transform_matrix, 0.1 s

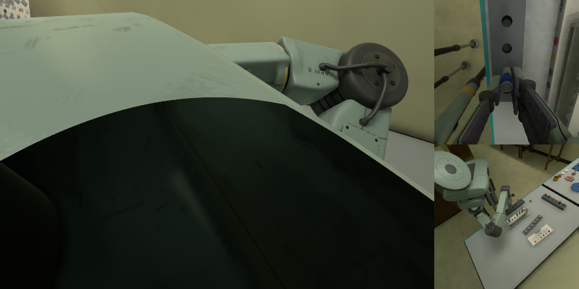R 165 323 101, -1 0 -100, 87 50 0, 14. Base. Head 60 49. Camera 195 67 477, 33 57 -76, 87 -50 0
matrix: -0.498 0.867 -0.006 0.165 0.867 0.498 0.002 0.323 0.005 -0.004 -1.000 0.101; gripper: 0.014
base: 0.000 0.000 0.000
head: 1.047 0.856

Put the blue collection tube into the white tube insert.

matrix: -0.498 0.867 -0.006 0.165 0.867 0.498 0.002 0.323 0.005 -0.004 -1.000 0.109; gripper: 0.012
